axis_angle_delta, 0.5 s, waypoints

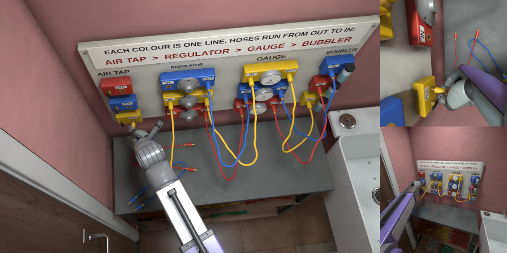R 803 213 234, 81 52 -28, -6 -40 -91, 0, tips 13 41 121, 15 64 122, 7 33 70, -8 29 64, -17 31 56. Base. Camera 327 128 1277, 38 -9 -92, -24 -97 0

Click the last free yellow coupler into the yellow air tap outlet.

position: 1.0 -0.4 0.8; rotation: 0.07 0.37 0.93 7.2; gripper: 0.0; thumb: 0.5 2.5 -1.3; index: 0.5 -2.7 -0.9; middle: 0.0 -0.1 0.0; ring: 0.0 -0.1 -0.1; little: 0.0 0.0 0.1
base: 0.0 0.0 0.0
